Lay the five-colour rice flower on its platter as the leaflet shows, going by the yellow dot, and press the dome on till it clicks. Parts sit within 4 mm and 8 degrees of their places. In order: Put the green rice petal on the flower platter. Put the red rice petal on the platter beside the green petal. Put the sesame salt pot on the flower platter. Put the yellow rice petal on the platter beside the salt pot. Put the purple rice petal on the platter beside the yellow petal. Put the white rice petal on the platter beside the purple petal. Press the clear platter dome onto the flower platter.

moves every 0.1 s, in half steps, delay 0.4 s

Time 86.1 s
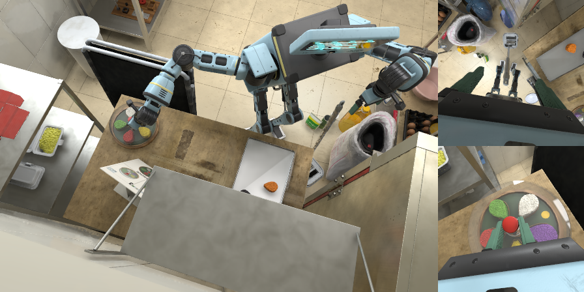C569 R392841415444579526549506587031e462779464 L645764394500600501408500461110e700745435

R504502498
R504496498
hold
hold
R502492498
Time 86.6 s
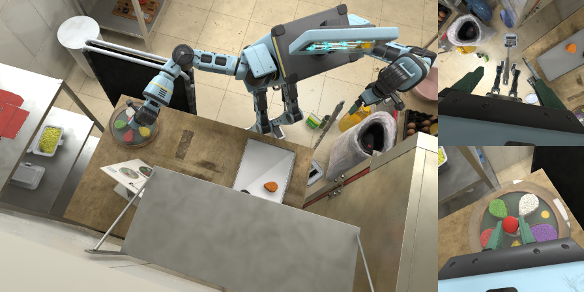C569 R392841415446580526549505587031e462779464 L645764393500600501408500461110e700745435

R502490498
hold
hold
hold
R504498500
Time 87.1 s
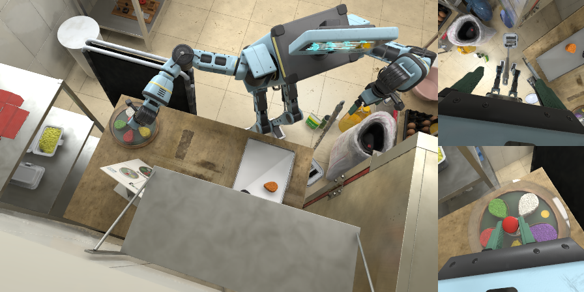C569 R392841415447581526550505587031e462778464 L644764393500600501408500461110e700745435

R504504500
R502504500
hold
hold
R502504500502500498531
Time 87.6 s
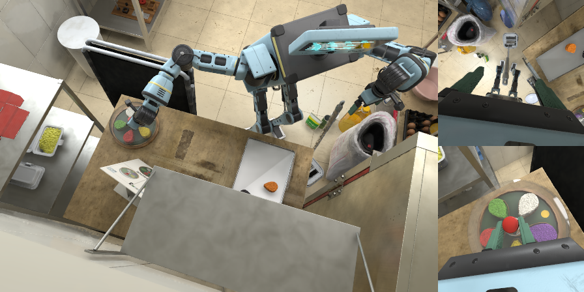C569 R392841415447581525549505587031e462778464 L644764393500600501408500461110e699745435

hold
hold
hold
hold
hold
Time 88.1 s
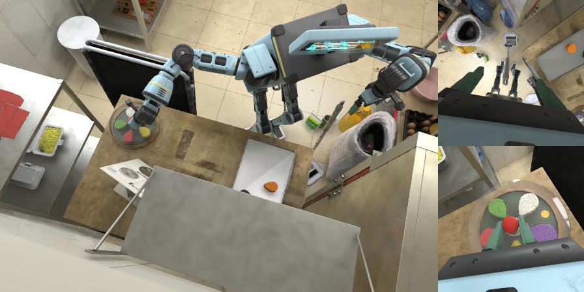C569 R392841415447581526549505587040e462779464 L645764393500600501408500461110e700745435

R500492500
R500480500
R502460500e503492510
R506436500e505484514
R520426505e507476520
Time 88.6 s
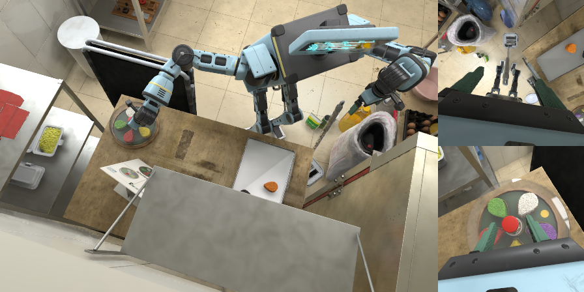C569 R392842415447581526549504587062e462778464 L645764393500600501408500461110e700745435

R543428511e512470535
R559444513e516474543
R563466514e516482541
R553486511
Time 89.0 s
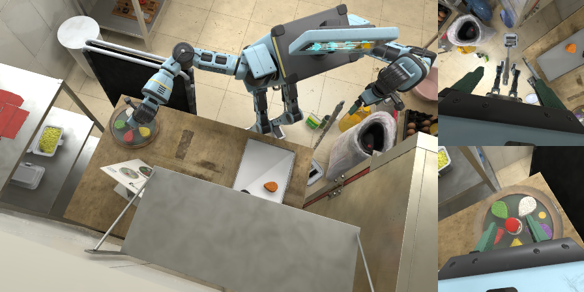C569 R393831415447581526549504587062e463775467 L645764393500600501408500461110e699745435

R538496508
R520500505
R508500502
hold
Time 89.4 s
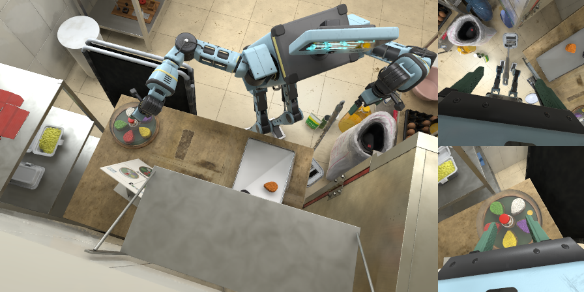C569 R405821418447581526549504587062e466770475 L645764393500600501408500461110e699745435

hold
hold
hold
hold
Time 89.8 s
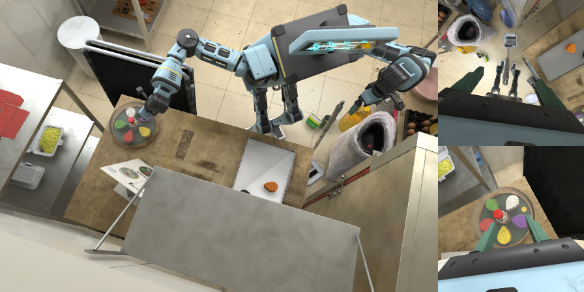C569 R409820419447581526549504587062e466770476 L645764393500600501408500461110e699745435

hold
hold
hold
hold
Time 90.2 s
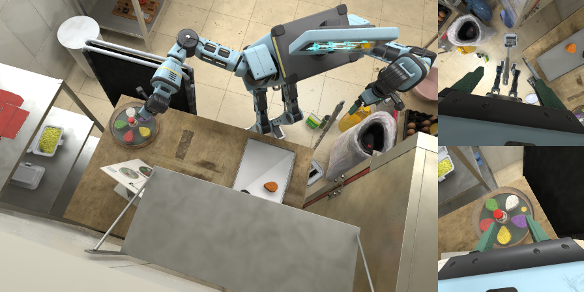C569 R409820419447581526549504587062e466770476 L645764393500600501408500461110e699745435

hold
hold
hold
